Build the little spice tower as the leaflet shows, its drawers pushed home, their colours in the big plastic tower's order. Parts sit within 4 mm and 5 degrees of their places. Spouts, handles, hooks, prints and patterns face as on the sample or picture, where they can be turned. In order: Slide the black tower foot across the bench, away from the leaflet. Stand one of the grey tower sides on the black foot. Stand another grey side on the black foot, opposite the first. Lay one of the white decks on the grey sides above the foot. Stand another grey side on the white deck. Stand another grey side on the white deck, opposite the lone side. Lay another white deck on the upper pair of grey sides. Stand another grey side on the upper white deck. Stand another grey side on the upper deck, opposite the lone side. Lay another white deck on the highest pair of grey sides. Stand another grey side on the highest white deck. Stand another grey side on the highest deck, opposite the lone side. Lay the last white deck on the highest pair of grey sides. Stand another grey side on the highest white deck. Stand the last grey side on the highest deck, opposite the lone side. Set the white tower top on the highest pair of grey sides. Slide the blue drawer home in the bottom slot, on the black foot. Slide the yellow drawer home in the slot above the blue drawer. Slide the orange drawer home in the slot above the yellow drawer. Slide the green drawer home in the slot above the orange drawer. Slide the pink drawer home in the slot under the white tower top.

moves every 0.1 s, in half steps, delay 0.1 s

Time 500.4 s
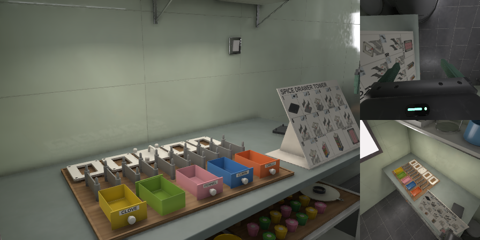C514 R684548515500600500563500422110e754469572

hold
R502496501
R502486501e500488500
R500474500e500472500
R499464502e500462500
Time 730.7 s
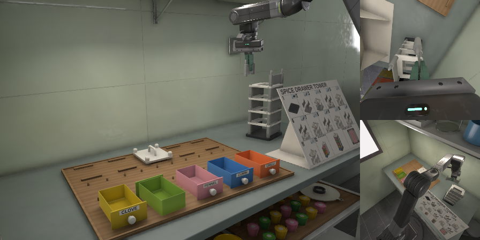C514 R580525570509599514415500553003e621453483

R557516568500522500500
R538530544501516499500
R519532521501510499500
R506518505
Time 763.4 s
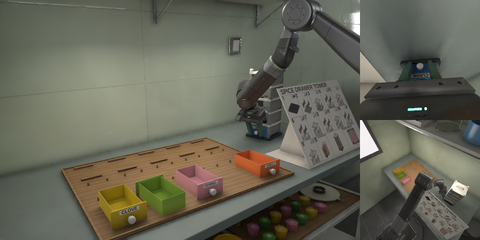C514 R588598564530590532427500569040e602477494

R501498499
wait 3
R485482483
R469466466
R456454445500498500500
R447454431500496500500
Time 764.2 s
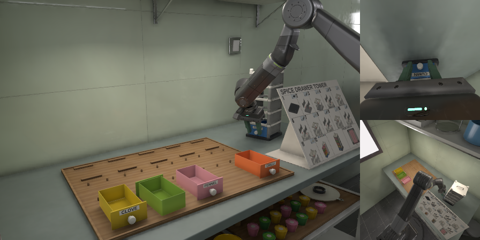C514 R584595560530590532427500569040e601474490

R441462422500492500500
R441474417500488500500
R441482414500486500500
R442484413500484500500
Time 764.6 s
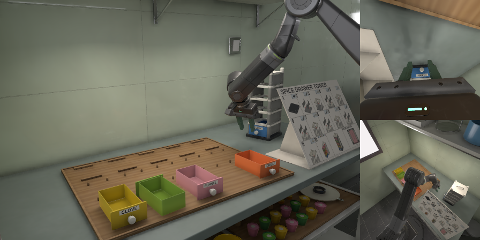C514 R571587543528590534423500564040e597467477

R442486413500482500500
R444488414499480499500
R444486414500480500500
R444486414499480501500
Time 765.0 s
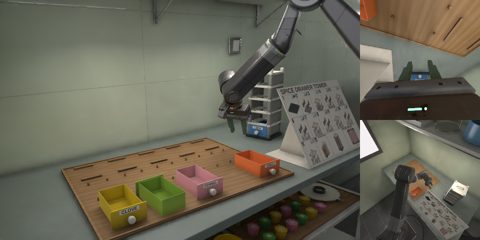C514 R558584524523590538415500553040e593464464

R444486411499480501500
R442486413500478500500
R444484414500478500500
R444484414500478500500
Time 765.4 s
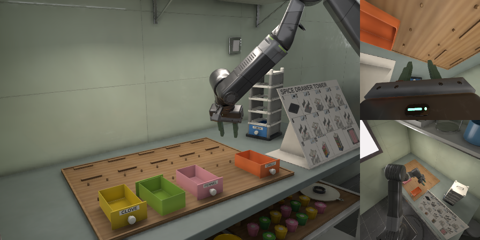C514 R545581504517590541408500538040e590462451

R445484412500476500500
R444484414500476500500
R444482414499476501500
R442484413499476501500
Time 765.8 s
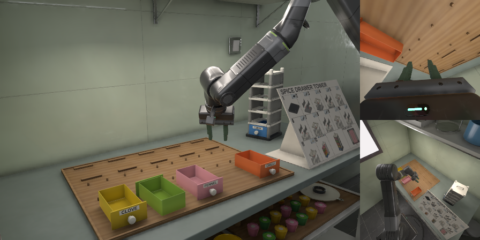C514 R532577485510589544402500521040e588461438

R442484413500476500500
R445484412500478500500
R442484413500478500500
R442486413500476500500
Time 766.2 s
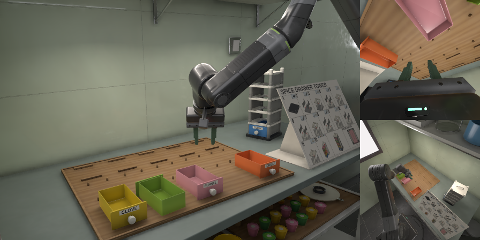C514 R518574466502589545400500503040e586462427

R442488413499476501500
R444486411499476501500
R444488411500478500500
R444492411500478500500
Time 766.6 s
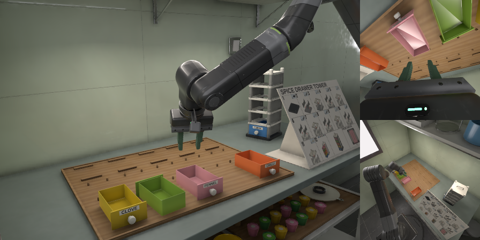C514 R505571446493589544401500485040e584466417

R442494413500478500500
R444496411501480501500
R444498411500480503500
R442502413499480501500
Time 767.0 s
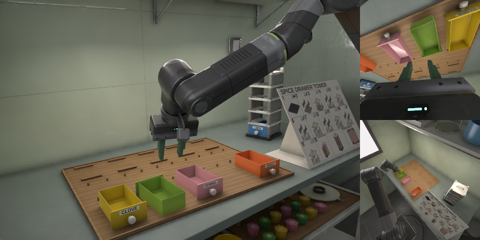C514 R492570426487589543405501469040e580474407

R442510413500482500500
R445518412500482500500
R451530421499484501500
R458540433499486501500
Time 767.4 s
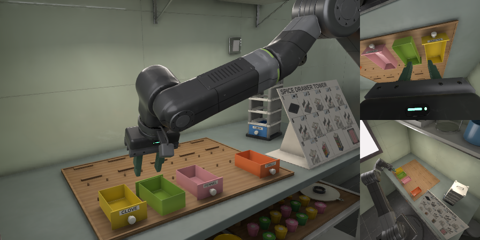C514 R479573406481589541410501456040e575487397

R473542458501488501500
R488536481500492503500
R497520494
hold
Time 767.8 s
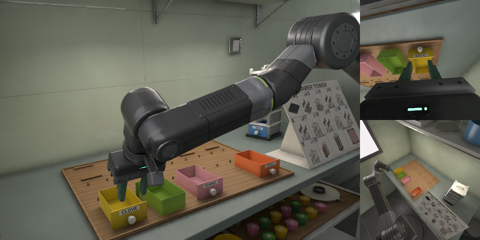C514 R472582396477589539414500448040e571500391

R503498500500500500500
hold
hold
R501498501
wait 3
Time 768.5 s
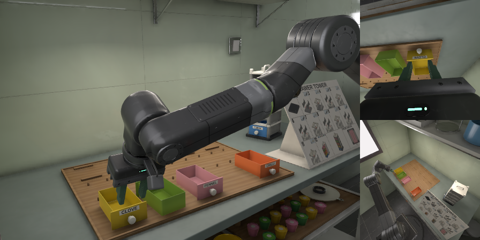C514 R472583395476589539415500448040e571501391

hold
hold
R503498503
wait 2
R503498500
hold
R501502501
R502518504
R500534506
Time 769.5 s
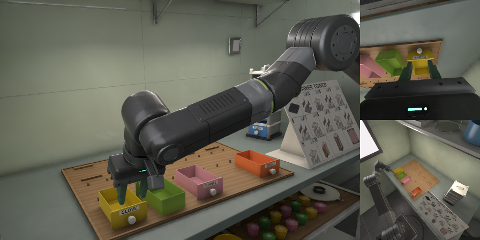C514 R472583396476589539415500448040e571501391

R499544507500498500500
R499546507
R499542507
R500536506
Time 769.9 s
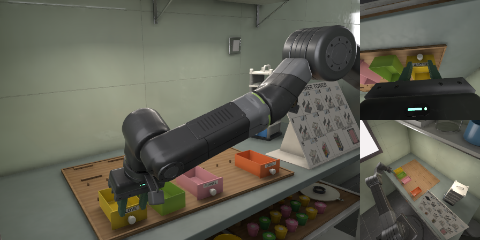C514 R471592397476589539415500447040e569506391

R500530506
R502526504
R501514501
hold
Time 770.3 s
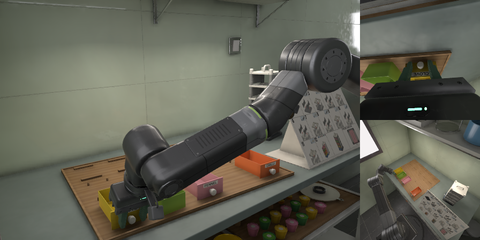C514 R471600398476589539415500447040e568511392

hold
hold
R501498501500500500460
hold
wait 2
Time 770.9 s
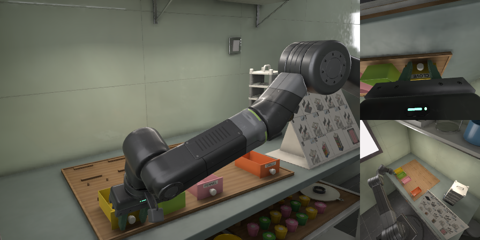C514 R471600398476589539415500447040e568511391

hold
hold
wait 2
R503468500
R502438504
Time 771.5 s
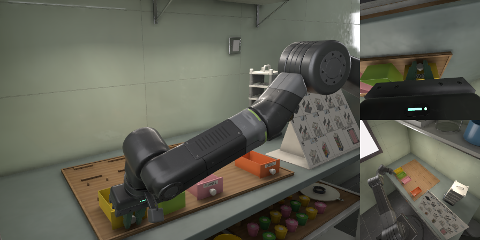C514 R471600398476589539415500447016e568511392

R505416521500504500500
R511412544500510500500
R525424567500514500500
R542448586500518500500
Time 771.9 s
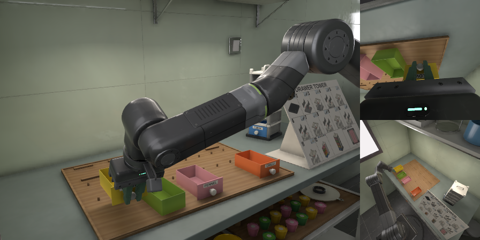C514 R471584403477589539413500450016e570500395

R554468595500520500500
R559480594500522500500
R561490593500524500500
R564496593501524499500
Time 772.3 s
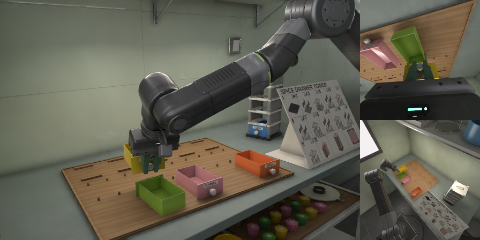C514 R482576423483589542407500464016e574484405

R565498591503526500500
R568500591501526501500
R568502591500526500500
R566504590501528499500
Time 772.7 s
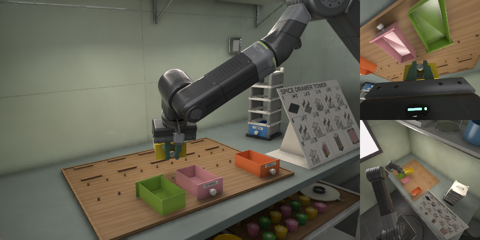C514 R496576443492589545402500482016e578474415

R568506589501530499500
R568506589500528500500
R568504589500528500500
R568504589500528500500
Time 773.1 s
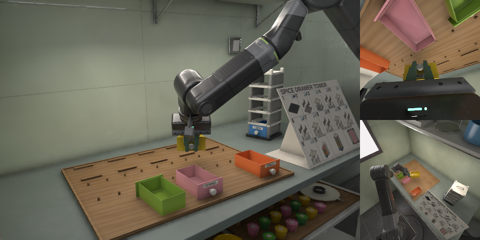C514 R511578463502589545400500504016e581469426

R568508589501528499500
R568506589503528500500
R568504589501528501500
R568504589500528500500
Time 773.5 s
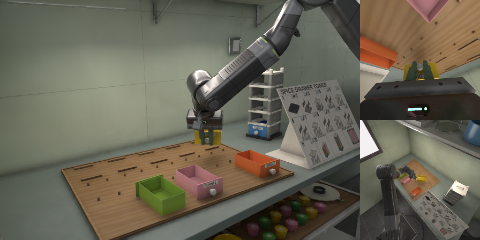C514 R525580483512589544403500526016e583466437

R566506587501526499500
R566506587501526499500
R565504589500524500500
R565502589501524501500
